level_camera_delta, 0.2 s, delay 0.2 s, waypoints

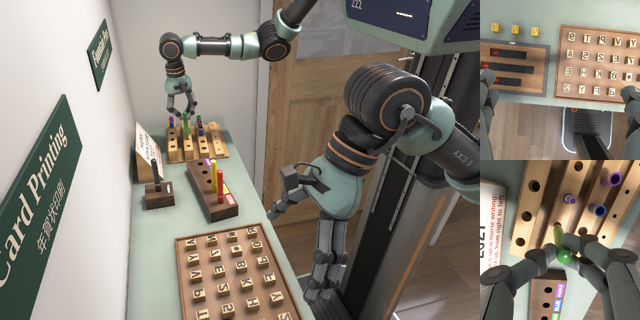R -193 479 981, 6 100 6, 83 -8 55, 2, tips 0 -10 144, 12 9 145, -12 9 146. L 78 356 300, -35 93 -11, -30 0 96, 126, tips 0 75 145, 12 -74 147, -12 -74 147. Base. Camera 625, 0 56 83, 100 0 0

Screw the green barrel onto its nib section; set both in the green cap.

R506461527500469500498t500516491i500487494m500486494 L502500500501500500500 B500500500
